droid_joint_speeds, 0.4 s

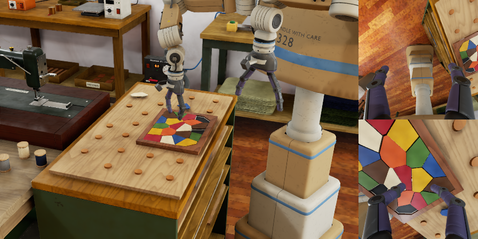R joints 75 74 -106 118 -64 -18 -126, 250 -424 67, 1 0 -100, -24 -97 -1, 54, tips 0 -36 146, 0 35 146. L joints 115 -7 -96 85 -84 25 -89, 346 17 305, 0 0 -100, 0 -100 0, 126, tips 0 75 146, 0 -74 147. Torso joints 632. Base. Camera 1379 710 853, -64 -62 -45, -71 71 1

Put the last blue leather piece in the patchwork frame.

[-0.28, 0.65, -0.01, 0.25, 0.28, -0.10, 1.36, 0.57, 0.000, 0.000, 0.000, 0.000, 0.000, 0.000, 0.00, 0.00, 0.00, 0.00, 0.00, 0.00, -0.01, 0.00, 0.000, 0.000, 0.000, 0.000, 0.000, 0.000, 0.000, 0.000, 0.000, 0.000]
